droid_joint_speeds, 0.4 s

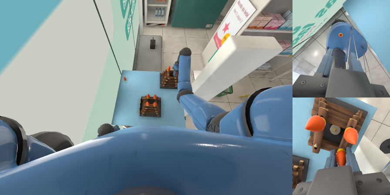R joints 13 33 71 0 -104 -33, 612 -333 153, 0 0 -100, 35 -94 0, 25. L joints -8 -44 136 0 -92 38, 171 204 84, 0 0 -100, 50 -86 0, 42. Torso joints 757. Base. Camera 89 -6 860, 41 -5 -91, -11 -99 0

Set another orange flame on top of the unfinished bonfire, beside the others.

[0.00, 0.00, 0.01, -0.01, -0.02, 0.00, 0.55, 0.00, -0.01, 0.00, 0.00, 0.01, 0.00, 0.55, 0.000, 0.000, 0.000, 0.000]
